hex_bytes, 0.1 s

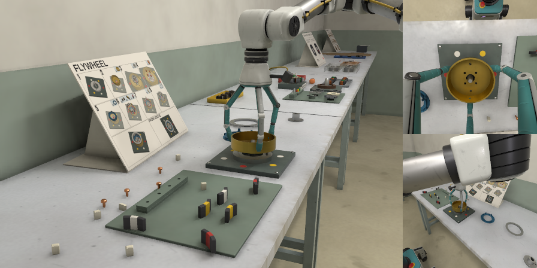R 137 302 1046, 0 100 0, -82 0 -57, 109, tips 0 -59 199, 53 31 199, -53 31 199. Base. Camera 356, 0 26 96, 100 0 0

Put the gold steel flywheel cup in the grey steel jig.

80080080080080080076C800800800800800800800800800800800800
